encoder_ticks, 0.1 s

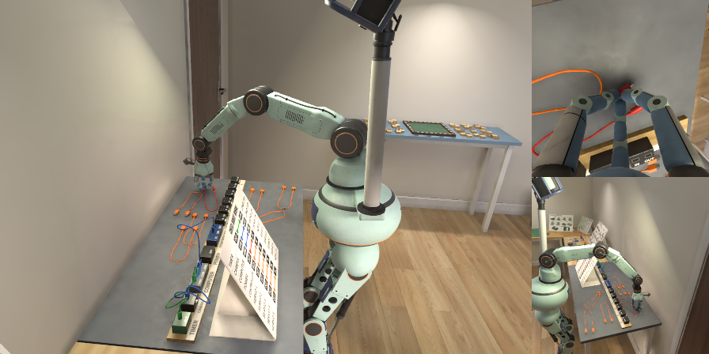R joints 21 66 64 -13 39 122, 596 -286 27, 5 -20 -98, -69 -71 11, 4, tips 0 -10 146, 9 5 147, -9 5 146. Torso joints 313. Base. Camera 201 1372 843, 6 -91 -41, -100 -8 4
2291,2800,2777,1903,2490,3436,4,0,-10,146,9,5,147,-9,5,146,313,0,0,2048

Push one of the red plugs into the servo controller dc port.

2291,2797,2779,1904,2491,3436,5,0,-10,146,9,6,147,-9,5,146,313,0,0,2048
